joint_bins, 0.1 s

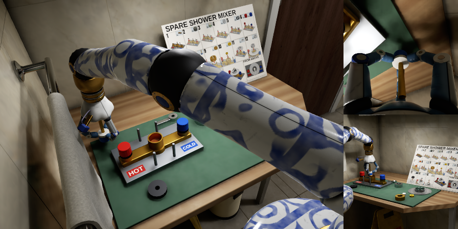R joints -28 70 -19 41 20 67 -8, 674 250 47, 6 4 -100, 92 38 7, 31, tips 0 -23 132, 20 11 131, -20 11 131. Torso joints 525. Camera 76 300 566, 69 -34 -64, -48 -87 -6

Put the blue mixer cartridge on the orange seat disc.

128 113 130 150 125 122 113 28 128 128 128 128 128 128 128 128 128 128
